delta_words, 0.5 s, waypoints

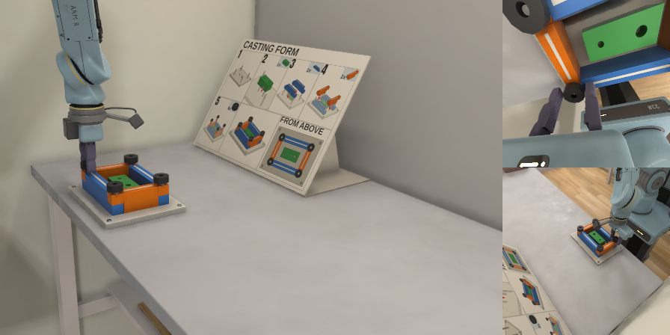R -304 323 959, 0 100 0, 51 0 -86, 36. Camera 390, 1 31 95, 100 -4 0

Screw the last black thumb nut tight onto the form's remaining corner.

R right 2 away 6 ccw 23 close 36
